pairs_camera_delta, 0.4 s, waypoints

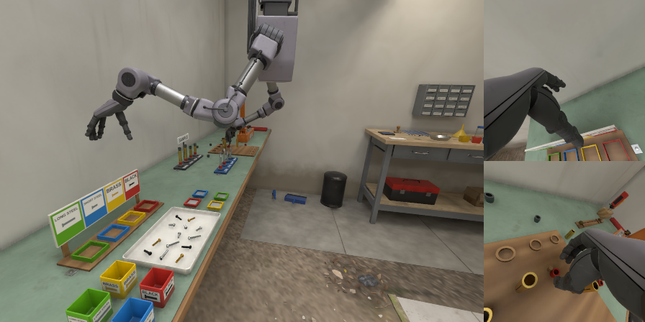R -103 -155 1816, -3 95 30, -33 -29 90, 36, tips 15 21 124, 23 73 125, 5 73 125, -11 40 66, -27 37 60. L -463 -88 825, -2 95 31, 100 3 -2, 96, tips 15 12 123, 26 -105 124, 5 -106 125, -16 -106 122, -40 -102 103. Base. Camera 464, 2 -95 -31

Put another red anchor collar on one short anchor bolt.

R: position x=+1 y=+8 z=+3 rotation rx=+0.2 ry=+1.0 rz=-0.1 thumb thumb_x=+0 thumb_y=+0 thumb_z=+0 index index_x=+0 index_y=+0 index_z=+0 middle middle_x=+0 middle_y=-1 middle_z=-1 ring ring_x=+0 ring_y=+0 ring_z=+0 little little_x=+0 little_y=+0 little_z=+0 | L: position x=+0 y=+0 z=+0 rotation rx=+0.1 ry=+0.0 rz=-0.1 | base forward=+0 left=+0 turn_left=+0.0
